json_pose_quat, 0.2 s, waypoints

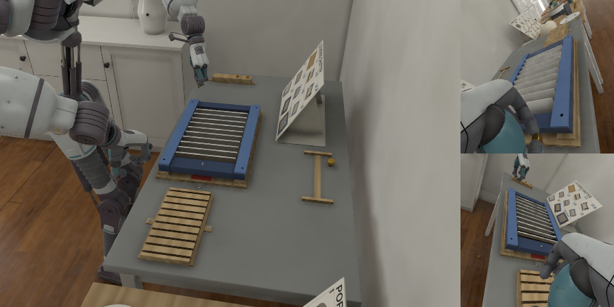R 337 -452 992, 0 0 -100, 47 88 0, 29, tips 24 24 134, 24 93 136, 9 55 93. L 363 268 902, 5 -6 -100, -51 86 -8, 1, tips 24 -42 133, 27 -70 135, 9 -55 79. Base. Camera 757 -1329 1736, -13 80 -59, 99 16 0
{"right": {"position": [0.337, -0.452, 0.992], "rotation": [0.002, -0.244, -0.970, 0.001], "gripper": 0.029, "thumb": [0.024, 0.024, 0.134], "index": [0.024, 0.093, 0.136], "middle": [0.009, 0.055, 0.093]}, "left": {"position": [0.363, 0.268, 0.902], "rotation": [0.015, -0.263, 0.964, -0.036], "gripper": 0.001, "thumb": [0.024, -0.042, 0.133], "index": [0.027, -0.070, 0.135], "middle": [0.009, -0.055, 0.079]}, "base": [0.000, 0.000, 0.000]}

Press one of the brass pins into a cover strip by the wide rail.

{"right": {"position": [0.337, -0.452, 0.991], "gripper": 0.030, "index": [0.025, 0.094, 0.135], "middle": [0.009, 0.054, 0.092]}, "left": {"position": [0.351, 0.202, 0.902], "rotation": [0.013, -0.216, 0.976, -0.039], "gripper": 0.000, "thumb": [0.026, -0.051, 0.129], "index": [0.029, -0.060, 0.130]}}
